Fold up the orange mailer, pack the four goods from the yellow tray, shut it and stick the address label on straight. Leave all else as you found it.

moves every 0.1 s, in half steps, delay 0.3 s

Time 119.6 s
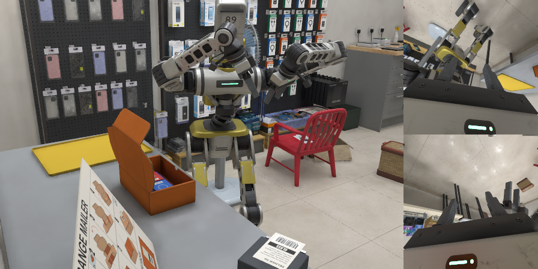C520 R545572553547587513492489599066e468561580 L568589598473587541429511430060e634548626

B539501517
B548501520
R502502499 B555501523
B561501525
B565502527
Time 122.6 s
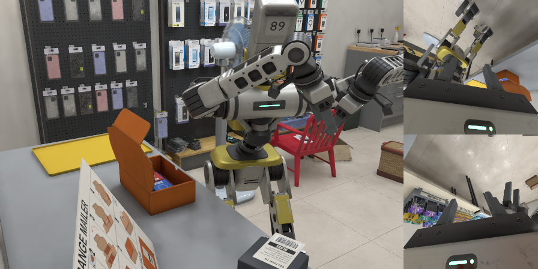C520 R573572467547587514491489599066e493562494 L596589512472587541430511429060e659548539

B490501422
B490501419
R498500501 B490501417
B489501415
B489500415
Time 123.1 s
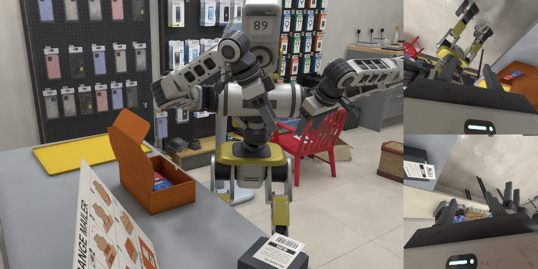C520 R539572471549587500518489598066e469562520 L573589508484587547413511452060e642548516

B490500415
B490501416
B489501417
B489501419
B490501421
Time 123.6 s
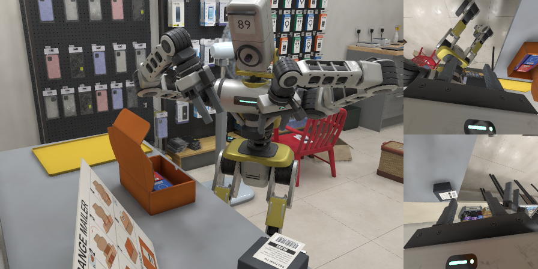C520 R503572487547587485548489587066e453562556 L548589511500587550402511481060e615548497

B491501424
R502500499 B491501428
B492500432
B492500437
B493500442
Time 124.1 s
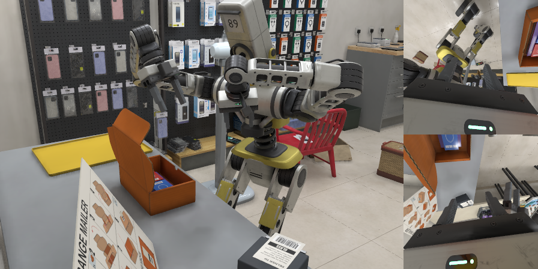C520 R475572514539587471573489567066e448562591 L524589522516587547401511513060e587548488

B493501447
B494501453
B495500460
R501500497 B496500466
B497500472
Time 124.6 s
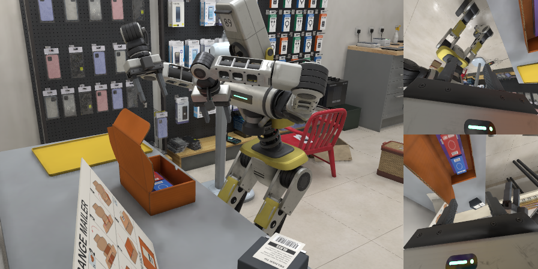C520 R462572534533587464585489551066e452562617 L512589533525587543406511532060e566548487

L502500499 B497500479
B498500487
R502500499 L502500499
hold
hold
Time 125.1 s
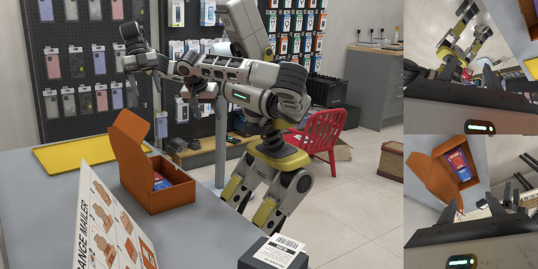C520 R457572545529587460590489542066e455562627 L507589539529587540410511542060e556548488

hold
hold
R463526540500500500494 L482514449500472500500
R428554582500502500500 L465530396500446500500
R411566600 L455536374500436500500
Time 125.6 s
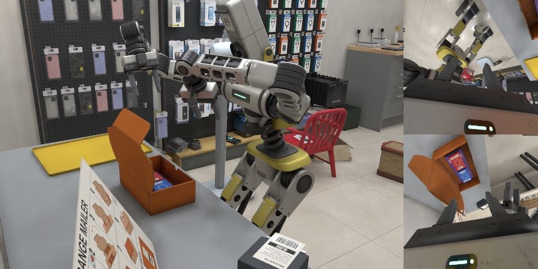C520 R456572546528587460590490542065e455562627 L506590538528587540409511541060e556548488

R414566598498502501500 L455536374498434501500e539528479
R414572585 L457536373499434503500e533522485
R415582557501502502500 L457536373499434503500
R429592495501502502500 L457536373498434501500
R447596435 L457536373498434501500
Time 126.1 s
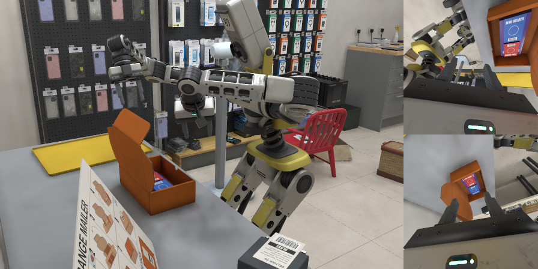C520 R433590571527587459591490540060e450574648 L495599505500587550402510483060e566556481

R469584401 L456536371498436501500
R488562393 L455538381498444501500e472514499
R508540405 L440536426498466501500
R521522425498502501500 L425532474498486501500
R517510455 L427524516
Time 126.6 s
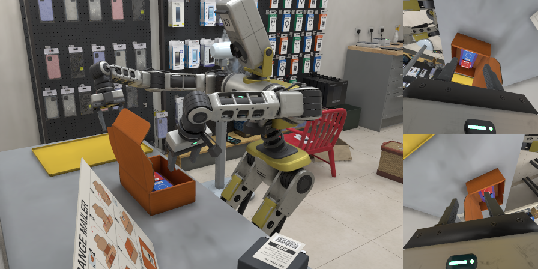C520 R423610554527587459591490540060e451581632 L484607475475587543423510437060e565562479

L445518536
L470508529
hold
hold
hold
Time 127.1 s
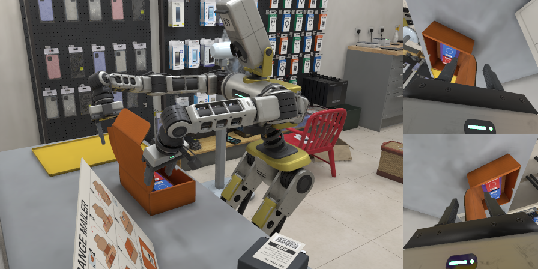C520 R426614544526587458592491539060e453582624 L470613477473587541427509432060e551564483

R500500500500500500460 L500500500500500500460
R500500500500500500460 L500500500500500500460
R500500500500500500460 L500500500500500500460
R500500500500500500473 L500500500500500500479
hold
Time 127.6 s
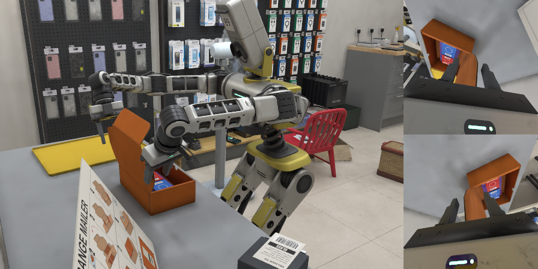C520 R426613544526587458592491539027e453582624 L470613477473587541427509432021e551564483

hold
R500500500501504502500 L500500500500498500500
R506500503503516501500 L505500504500484500500
R514500504503530501500 L508500511497468499500
R516498505504538503500 L509500513497460499500
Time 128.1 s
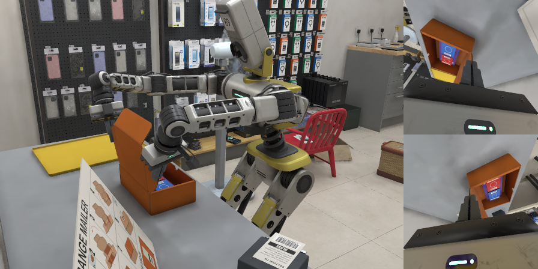C520 R426613544525587458592491537002e452582625 L470613477472587540428509431002e551564483

R518498504504540503500 L510500515499460498500
R517500502505540502500 L509500516498460496500
R516500500504540500500 L509500516498460496500e536496495
R517498498505538502500 L506500515498462496500e527502495
R517498498505538502500 L506500515498462496500e520494499
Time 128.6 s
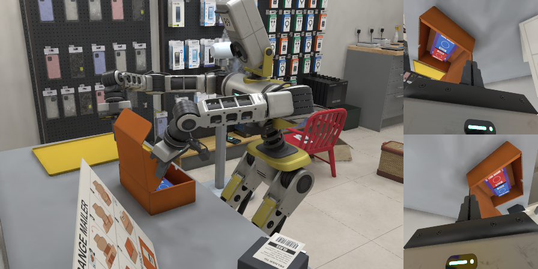C520 R430613545509588454600493506002e450583636 L472613480462588527454507411002e563559480

R517500498504540500500 L504500516498462496500e516494500
R516500496503540501500 L502500517496462497500e510492502
R515498494505538502500 L502500517496460497500e504490503
R517498493505538502500 L501500518498460496500e499492503
R517500493505540502500 L499500519498462496500
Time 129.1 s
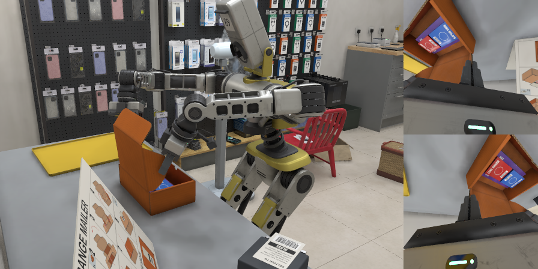C520 R435613544491589456595494470002e450580638 L473613485457590510488505401002e569559480

R514500492503540501500 L498500517496462497500
R513500491503538501500 L496500518496462497500
R513500491505538502500 L495500516498460496500e477490508
R514500488504540500500 L495500516498460496500e471492509
R511500487503540501500 L494500514497462499500
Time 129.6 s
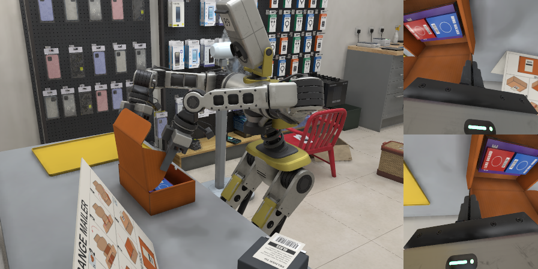C520 R439613542475590465579497438002e451576633 L473612489458590492525503403002e567554482

R511500487504538503500 L492500515497462499500
R510502488502536504500 L491502514496464500500
R512506496495524512500 L500506513491476509500
R514512506486508521500 L512512510486492521500e517504493
R516514512485500526500 L516516509482498526500e529520482
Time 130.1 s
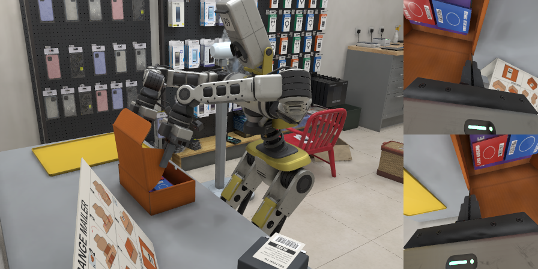C520 R442613539463590478552500414002e454572622 L471612494465590475557500418002e558550486

R515516510483500527500e493502522 L516518509483498527500e523524483
R514518509483502527500 L515520508483498527500e517532482
R515518510485502526500 L515520508482500526500e514540479
R512518510485502526500 L513520507482500526500
R509520509485500526500 L511522508482498526500
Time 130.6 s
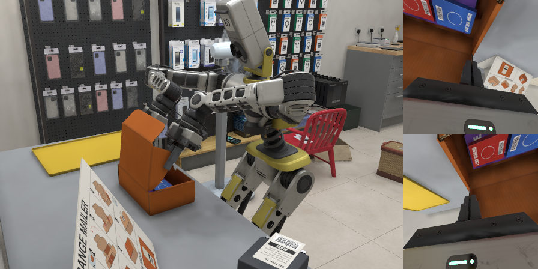C520 R446616541443575467549498413002e452573627 L475616496446575461560501420002e564555482

R511522508485502526500 L510524506483498527500
R510520506485502524500 L509522504484500525500
R506512503492500515500 L508514502490500515500
hold
hold
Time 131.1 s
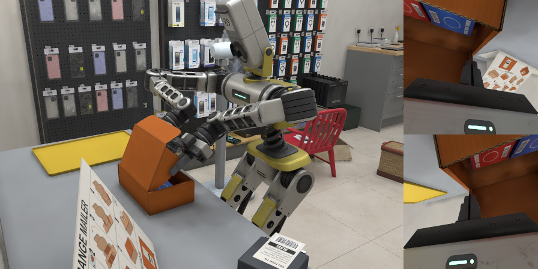C520 R449622543427552457549497413002e452578627 L478621498430552451559503419002e563564479

hold
R499500498500502500540
R499500498500502500540
R500500500500500500540
R501500502500500500511
hold
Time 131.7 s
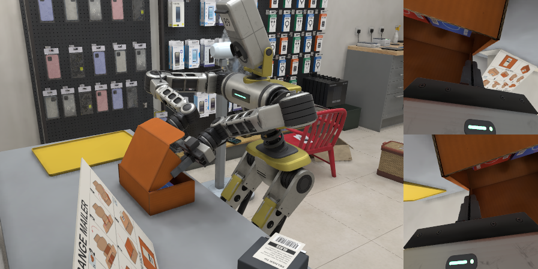C520 R449622543425550456549497413026e452579627 L478622499429550450559503419002e563565479

hold
R516504509508500489500
R545510528519500472500
R538504559525500462500
R492494591525500462500e486476589
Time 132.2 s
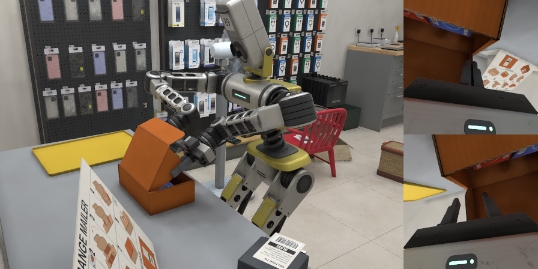C520 R449622544426551456549497413052e452579627 L478622499429550450559503419002e563565479

R458474591526488472500
R458450566527464483500
R472432533528446489500
R482422509528440494500
R493418495528438494500
